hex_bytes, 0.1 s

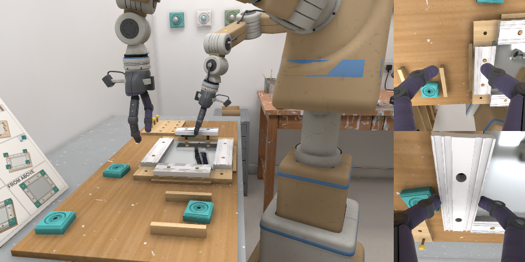R -6 302 970, -29 96 4, -14 0 -99, 46, tips 0 -31 146, 0 31 146. L -137 204 645, 0 100 0, 15 0 99, 57, tips 0 37 146, 0 -36 146. Base. Camera 374, -1 30 95, 100 3 0

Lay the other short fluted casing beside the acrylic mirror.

80880381F800800800C0B8008008008008008008008008008008008008BD800800800800800800800800800
